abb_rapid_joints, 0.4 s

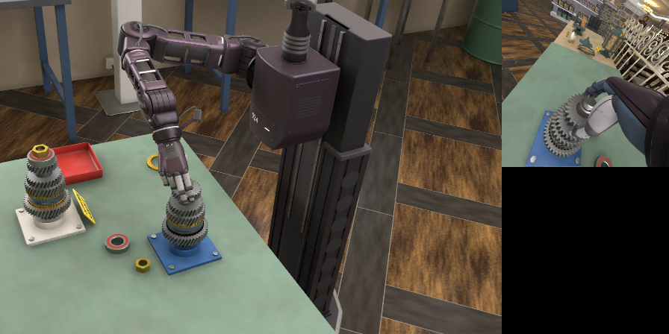R joints 101 22 -100 110 99 -40 21, 389 120 187, -23 13 -96, 35 94 4, 59, tips 13 4 105, 20 76 105, 5 77 105, -9 34 53, -18 33 48. Torso joints 588. Base. Camera 846 1045 992, -46 -68 -58, -86 50 10
MoveAbsJ [100.6,22.2,-99.8,110.2,98.5,-39.6,21.1], vmax, fine, tool0;
g_MoveTo 59.5;
Set_thumb [12.6,4.4,104.8];
Set_index [19.8,76.1,105.4];
Set_middle [5.1,77.0,105.3];
Set_ring [-8.5,33.8,52.7];
Set_little [-18.0,33.2,48.2];
Set_torso [587.8];
Set_base [0.0,0.0,0.0];

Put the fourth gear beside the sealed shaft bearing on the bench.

MoveAbsJ [100.8,22.2,-99.5,110.1,98.9,-39.9,21.0], vmax, fine, tool0;
g_MoveTo 44.3;
Set_thumb [16.5,49.9,92.1];
Set_index [17.8,50.1,102.4];
Set_middle [4.9,54.6,100.9];
Set_ring [-8.4,33.8,49.3];
Set_little [-17.5,33.3,44.6];
Set_base [0.2,-0.1,0.0];
